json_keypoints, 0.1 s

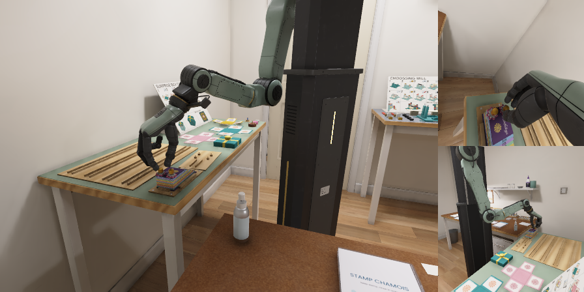R -32 541 84, 0 0 -100, 6 100 0, 16, tips 19 39 149, 31 74 150, 8 74 150, -13 48 79. Base. Camera -705 721 342, 84 -46 -30, -49 -87 -1
{"arm": {"points": [-32.3, 540.8, 203.6, -32.8, 522.8, 83.6, -30.6, 558.8, 83.6], "thumb": [19.3, 38.7, 148.7], "index": [31.0, 73.7, 150.4], "middle": [8.1, 74.0, 149.7], "ring": [-13.4, 48.3, 79.5]}, "base": [0.0, 0.0, 0.000]}

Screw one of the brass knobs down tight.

{"arm": {"points": [-31.4, 541.0, 203.0, -27.6, 523.8, 82.9, -34.5, 559.4, 83.0], "thumb": [19.4, 38.5, 148.4], "index": [30.8, 73.5, 150.2], "middle": [8.1, 73.9, 149.8], "ring": [-13.5, 48.5, 78.8]}, "base": [0.1, 0.0, 0.000]}
